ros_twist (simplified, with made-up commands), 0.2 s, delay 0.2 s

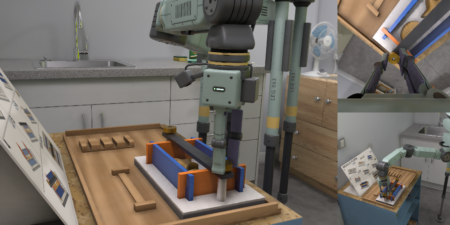R 815 289 897, 0 0 -100, -98 -17 0, 27. Base. Camera 1311 523 1095, -80 -56 -22, -57 82 2

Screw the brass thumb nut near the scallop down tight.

twist: {linear: {x: 0.000, y: 0.000, z: 0.000}, angular: {x: -0.04, y: 0.02, z: -0.11}}
gripper: {position: 0.018}
cmd_vel: {linear: {x: 0.000, y: 0.000}, angular: {z: 0.00}}
